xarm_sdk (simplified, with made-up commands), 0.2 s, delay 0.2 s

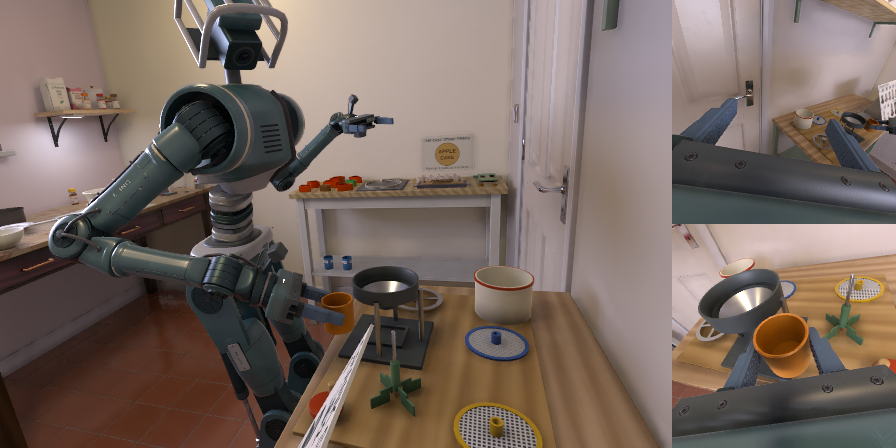R 310 -340 117, 90 18 -40, 20 -98 -1, 56. L 348 366 416, 72 -69 -7, -70 -71 -13, 110. Base. Camera 450 -964 454, -19 94 -27, 98 17 -9
right.set_servo_cartesian([309.9, -339.7, 117.4, -178.7, -66.6, 10.1])
right.set_gripper_position(431)
left.set_servo_cartesian([347.9, 366.5, 415.7, -119.2, -81.7, -105.2])
left.set_gripper_position(850)
base.move(0.0, 0.0, 0.0)

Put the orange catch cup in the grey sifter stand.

right.set_servo_cartesian([303.7, -268.8, 68.6, -179.1, -66.8, 3.1])
right.set_gripper_position(410)
left.set_servo_cartesian([347.9, 366.7, 415.4, -119.2, -81.8, -105.3])
base.move(0.0, -0.2, 0.0)
